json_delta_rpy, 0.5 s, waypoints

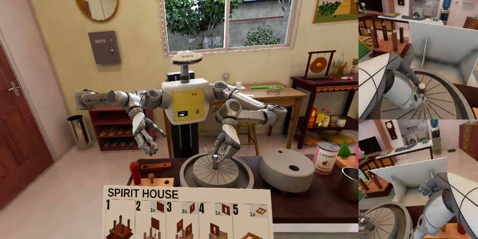R 585 -231 218, 30 68 -67, 91 -41 -1, 104, tips 9 -10 133, 25 112 135, 7 113 135, -11 113 131. L 655 -15 135, 13 -62 -77, -98 -20 -1, 6, tips 16 -34 134, 18 -65 135, 7 -48 67, -11 -47 60. Base. Camera 1190 -239 570, -90 14 -41, 19 98 -7

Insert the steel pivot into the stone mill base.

{"right": {"position": {"x": -0.5, "y": 0.2, "z": 0.4}, "thumb": {"thumb_x": 0.0, "thumb_y": 0.1, "thumb_z": 0.0}, "index": {"index_x": 0.0, "index_y": -0.1, "index_z": 0.0}, "middle": {"middle_x": 0.0, "middle_y": -0.1, "middle_z": 0.0}, "ring": {"ring_x": 0.0, "ring_y": -0.1, "ring_z": 0.0}}, "left": {"position": {"x": -0.5, "y": 0.3, "z": -13.2}, "grip": 0.00, "thumb": {"thumb_x": 3.0, "thumb_y": -21.0, "thumb_z": -7.0}, "index": {"index_x": 3.3, "index_y": 19.9, "index_z": -7.9}, "middle": {"middle_x": 0.0, "middle_y": 0.2, "middle_z": 0.4}, "ring": {"ring_x": 0.0, "ring_y": -0.1, "ring_z": 0.0}}, "base": {"forward": 0.0, "left": 0.1, "turn_left": 0.0}}
